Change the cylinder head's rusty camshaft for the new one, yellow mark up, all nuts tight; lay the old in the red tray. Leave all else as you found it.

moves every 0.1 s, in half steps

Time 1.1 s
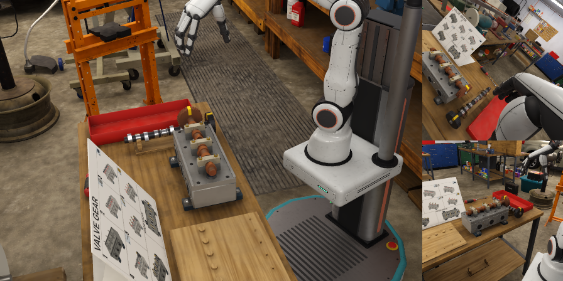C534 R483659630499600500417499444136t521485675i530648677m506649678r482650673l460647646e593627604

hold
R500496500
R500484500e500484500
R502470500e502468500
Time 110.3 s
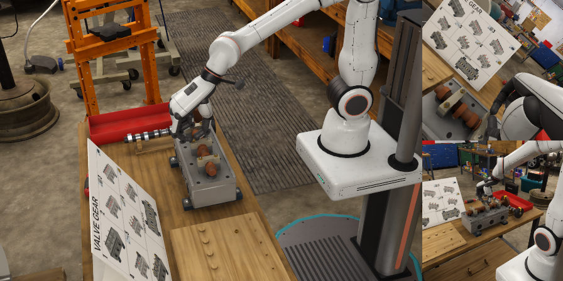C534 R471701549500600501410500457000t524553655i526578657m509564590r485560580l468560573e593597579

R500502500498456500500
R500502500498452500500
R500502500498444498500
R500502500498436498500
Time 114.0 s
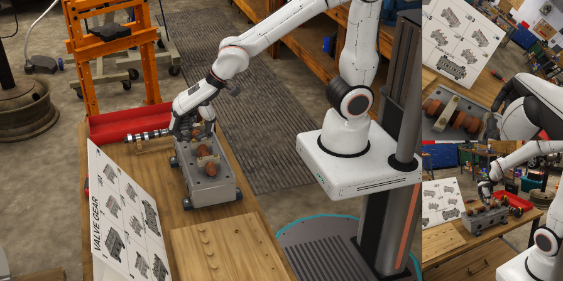C534 R471702549500600499400500492002t524550655i526584657m509563604r486556593l470555582e596597580

R500498502502538500500m500499502
R500498500502540500500l500500502
R502498500502544500500
R502498500502556500500
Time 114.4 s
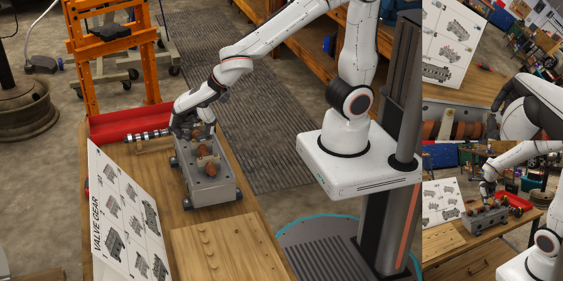C534 R472702549500600499403501525002t524550655i526584657m509561605r486557594l469555584e595597579

R502500500502568500500
R502500500502574500500
R504502498502580500500
R504500496502586498500
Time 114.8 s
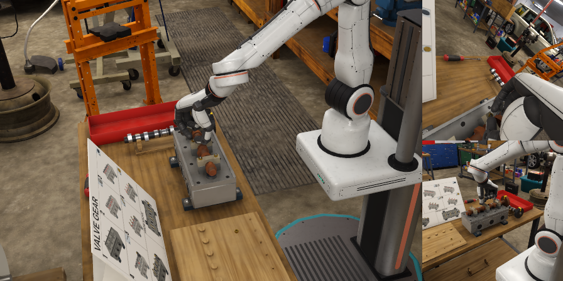C534 R472702549499600498427501568002t524550655i526584657m509561605r486557594l469555584e585597575

R502502496502588498500
R500502498502590498500
R502502498502596496500
R500502498500598496500
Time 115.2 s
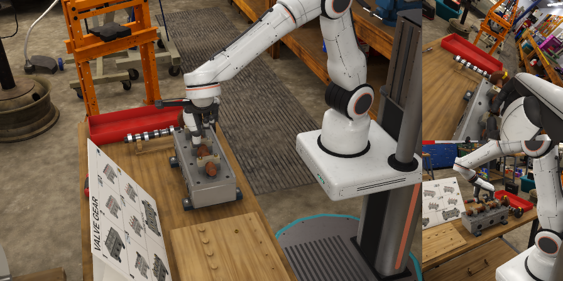C534 R473702548499600499498501600002t524550655i526584657m509561605r486557594l469555584e567602564

R500502498500604496500
R500500500500604496500
R498500500500606496500
R498502500498606498500
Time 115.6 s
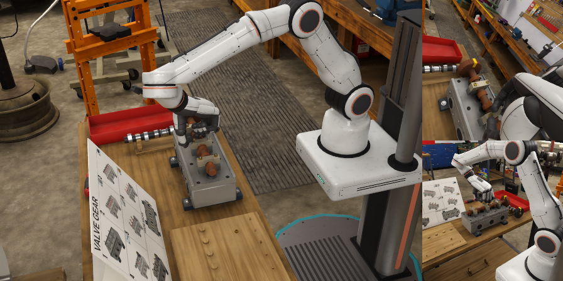C534 R472701547499600500570501572002t524550655i526584657m509561605r486557594l469555584e548612559

R500502500498606498500
R500500500498604498500
R498498502498602500500
R498498502496600500500
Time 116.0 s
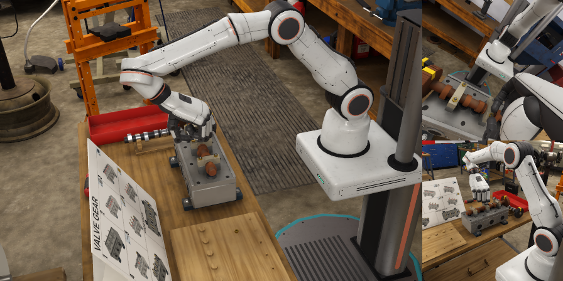C534 R471702547499600501600501501002t524550655i526584657m509561605r486557594l469555584e537618564

R500498504496596500500
R500498504496576500500
R500496502496538502500
R502496500496510502500
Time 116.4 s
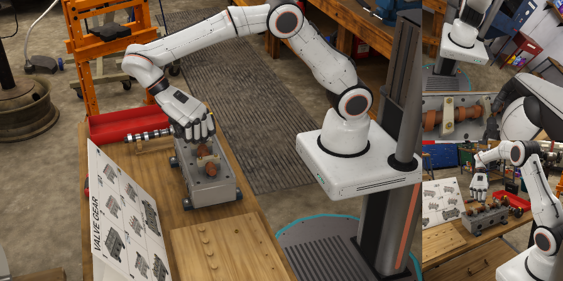C534 R471702547500600501591500458002t524550655i526584657m509561605r486557594l469555584e538616571

hold
R502498502
R502500502498498502500t500505500i500495500
R502500502498496502500
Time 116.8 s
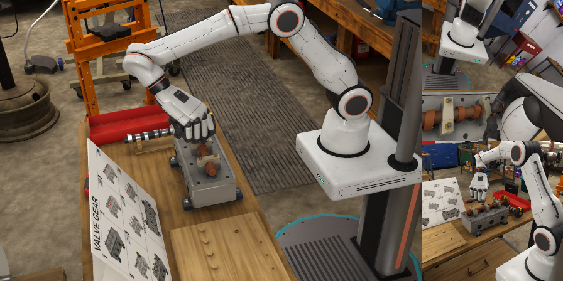C534 R471702547499600499591500459000t524552655i526582657m509561605r486557594l469555584e539616571

R502498502500492500500i500494500
R502498500500486500500t500499500i501494500
R502500498500476500500i501494500
R502498500500464500500t501503498i501497498
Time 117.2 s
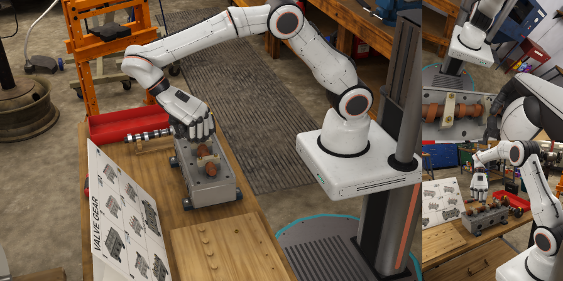C534 R471702547499600499596500472000t524552655i526578658m509561605r486557594l469555584e538616570

R502500502502446500500i500497497m500500497r500501497l501500498
R502500502502424500500t500506498i500496497m500500496r500500496l501501497
R504500500502410500500m500500496r500500496l501501496
R504500500502404500500i501495498m500500496r500501496l500501497
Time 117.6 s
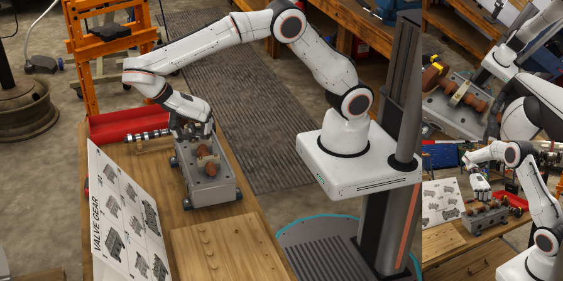C534 R472701547499600498598501522000t524553655i526578657m509562602r486557590l470556581e539617564

R504502502504402500500t501506497i501494497m500500496l500501497
R504502502504400500500t501507497i501493497m500500496r500501497l500501497
R504502502504400500500m500501496r499501497
R502502502502402498500
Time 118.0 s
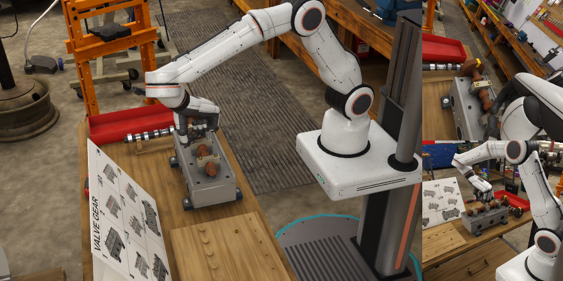C534 R472701548500600498549501587000t524554655i526578657m509562596r486558586l469558578e549611559

R502502502502402500500t501509496i501492496m500501497r499501497l500500498
R502502502502402500500
R502502502502404500500t502510496i502491496m500500497r500501497l501501497
R502500502500408502500t502510495i502490495m500500497r500501497
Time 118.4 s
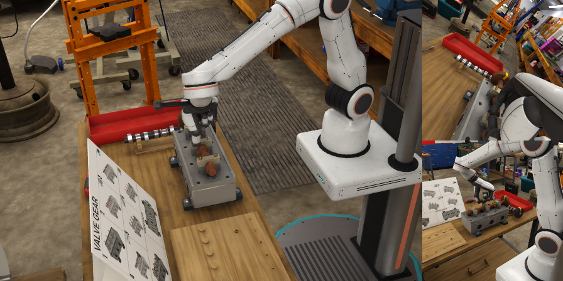C534 R472702549501600499478501598000t524554655i526578657m509563593r486559583l469558575e566602564

R502500502500412502500
R500500502500414502500t502511495i502489495m500501498r500502498l500501498
R500500502500418502500
R500500502500420502500
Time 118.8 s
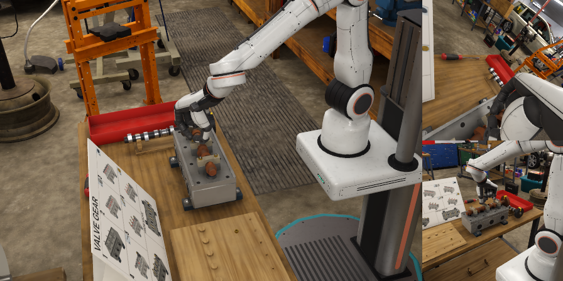C534 R472701549501600500424501565000t524554655i526578657m509564591r486561581l469559573e583598574

R498500502500424502500
R498500502498430502500m500500499r500500499
R498500502498436502500
R500500500498444502500
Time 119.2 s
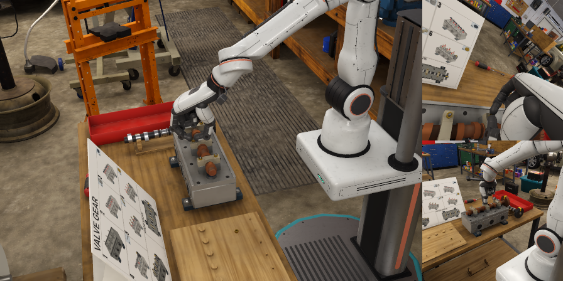C534 R471701549501600501402501518000t524554655i527578657m509564590r486561580l469559573e593597579

R500502500498452502500
R500502500498458502500
R500502500498462502500
R502502500498466500500
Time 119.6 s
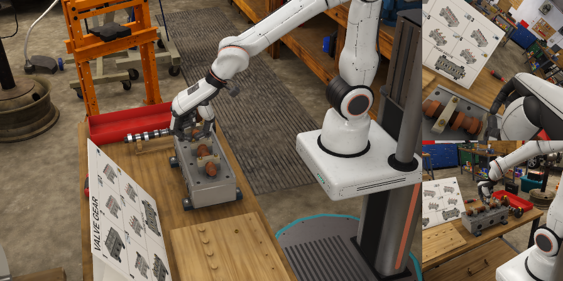C534 R471701549500600500401500486000t524554655i527578657m509564590r486561580l469559573e596597579

R502502500500468500500
R502502500500476500500
hold
hold
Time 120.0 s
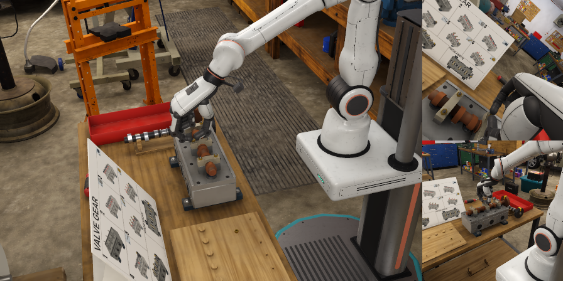C534 R471701549500600501404500472000t524554655i527578657m509564590r486561580l469559573e595597579

Rt502512494m500500499
hold
R502502500498490500500t502510495i501492496
R502502500500476500500
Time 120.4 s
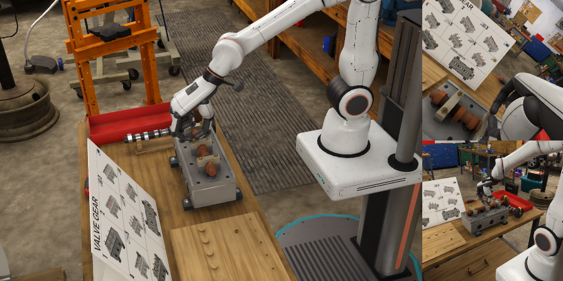C534 R471701549500600500406500467000t524554655i526578657m509564589r486561580l469559573e595597579

R500502500500466500500t502509495i501493496
R500502500500460498500i501493497
R500502500498454498500t502508495i501494497
R500500500498450500500
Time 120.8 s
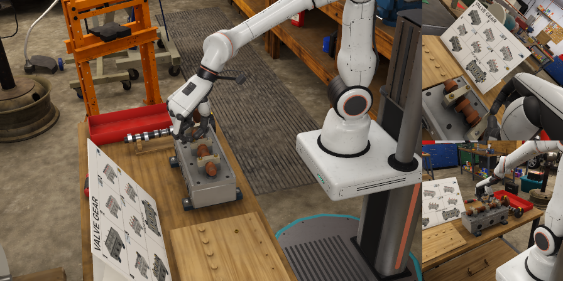C534 R471701549500600501421500439000t524554655i526578657m509564589r486561580l469559573e590597579

R500500500498444500500
R500500500498436498500i501494498
R500500500498430498500t501508496
R502502498498424498500
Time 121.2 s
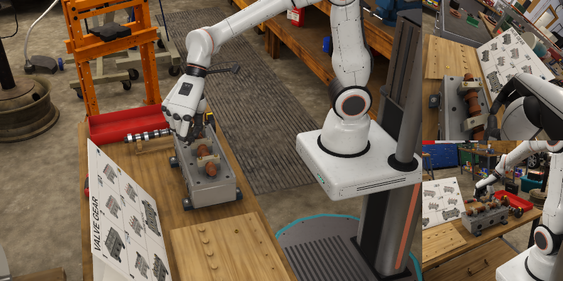C534 R470701548498600501460500408000t524554655i526578658m509564589r486561580l469559573e578598579

R502502498500422498500
R502502498500422496500
R502502498500422496500
R502502498500422496500
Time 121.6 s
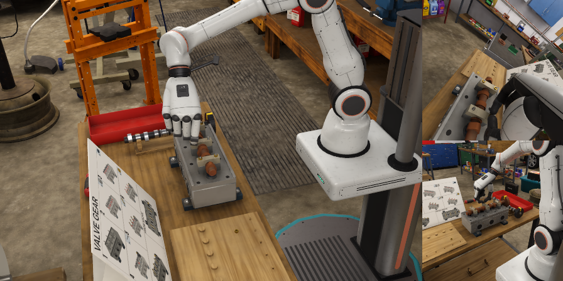C534 R470701548497600500519500402000t524554655i526578658m509564589r486561580l469559573e561603579

R502502498500428496500
R502500498500452496500
R502496500502478496500
R502494500502492496500
